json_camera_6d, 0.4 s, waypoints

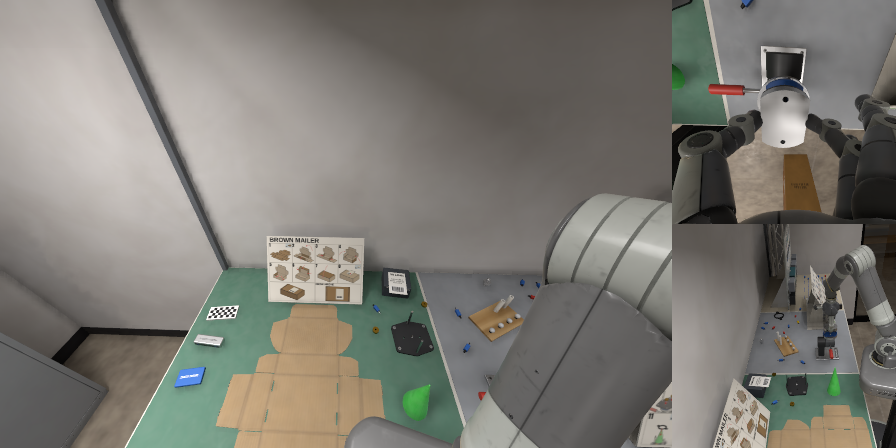R 573 402 569, 3 79 61, 100 0 -4, 51, tips 0 -38 176, 30 96 176, 0 36 178, -30 95 176. Base. Camera 903, 0 -79 -62
{"arm": {"position": [0.573, 0.402, 0.569], "rotation": [0.033, -0.612, 0.790, 0.999, -0.001, -0.042], "gripper": 0.051, "thumb": [0.000, -0.038, 0.176], "index": [0.030, 0.096, 0.176], "middle": [0.000, 0.036, 0.178], "ring": [-0.030, 0.095, 0.176]}, "base": [0.000, 0.000, 0.000]}

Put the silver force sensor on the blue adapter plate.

{"arm": {"position": [0.573, 0.423, 0.584], "rotation": [0.032, -0.611, 0.791, 0.999, 0.000, -0.041], "gripper": 0.037, "thumb": [0.000, -0.016, 0.170], "index": [0.030, 0.095, 0.176], "middle": [0.000, 0.003, 0.167], "ring": [-0.030, 0.095, 0.176]}, "base": [0.000, 0.000, 0.000]}
